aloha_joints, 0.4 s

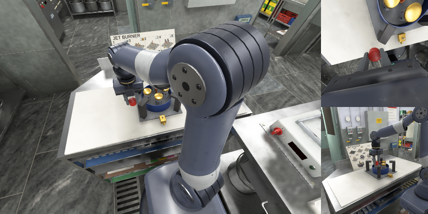R joints -24 18 89 1 73 24, 423 164 189, 0 1 -100, 0 -100 -1, 33. Torso joints 479. Base. Head -14 52. Camera 13 136 647, 60 -15 -79, -24 -97 0
[-0.417, 0.314, 1.553, 0.012, 1.270, 0.412, 0.30, 0.479, 0.000, 0.000, 0.000, -0.244, 0.909]

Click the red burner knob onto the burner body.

[-0.208, 0.216, 1.715, 0.007, 1.212, 0.203, 0.00, 0.479, 0.000, 0.000, 0.000, -0.243, 0.908]
